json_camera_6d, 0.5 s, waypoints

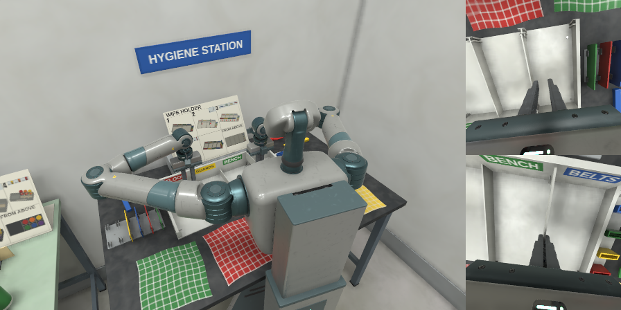R 139 72 1398, 4 80 60, 90 -29 33, 3. L -197 141 1243, 4 80 60, -89 29 -34, 24. Base. Camera 982, -4 -80 -60
{"right": {"position": [0.139, 0.072, 1.398], "rotation": [-0.441, -0.525, 0.728, 0.897, -0.290, 0.334], "gripper": 0.003}, "left": {"position": [-0.197, 0.141, 1.243], "rotation": [0.447, 0.520, -0.728, -0.894, 0.293, -0.339], "gripper": 0.024}, "base": [0.000, 0.000, 0.000]}

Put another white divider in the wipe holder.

{"right": {"position": [0.140, 0.075, 1.401], "rotation": [-0.444, -0.520, 0.730, 0.895, -0.292, 0.337], "gripper": 0.000}, "left": {"position": [-0.198, 0.141, 1.243], "rotation": [0.447, 0.524, -0.725, -0.894, 0.293, -0.339], "gripper": 0.024}, "base": [0.000, 0.000, 0.000]}
